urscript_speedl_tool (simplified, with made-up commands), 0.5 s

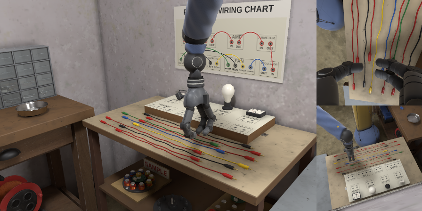R 124 426 906, 2 99 -13, 69 8 72, 28, tips 0 -26 159, 15 25 160, -15 25 160. Base. Camera 496, -1 32 95, 100 4 0

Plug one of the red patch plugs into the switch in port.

speedl(in_tool([0.000, 0.001, 0.008, 0.00, 0.00, 0.00]), a=5)
rq_move(208)
set_thumb([0.000, 0.000, 0.000])
set_index([0.000, 0.000, 0.000])
set_middle([0.000, 0.000, 0.000])
set_base([0.000, 0.000, 0.000])
